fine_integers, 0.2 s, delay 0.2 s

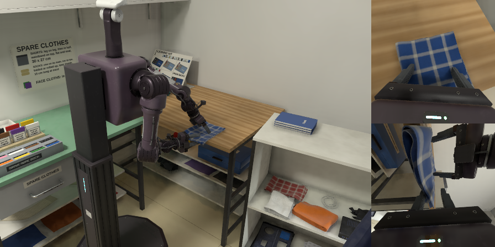R 493 -124 806, 94 -33 -4, 3 -1 100, 39. L 613 -78 819, 53 -19 -83, -33 -94 0, 96. Base. Camera -735 -1106 1661, 68 59 -43, 67 -75 2
49346,-12442,80616,13833,9748,9428,3885,61256,-7777,81892,28717,-4917,8830,9559,0,0,0

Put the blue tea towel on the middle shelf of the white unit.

48568,-12485,81197,13828,9736,9439,3023,61250,-7786,81799,28727,-4922,8806,9558,-14,-24,2
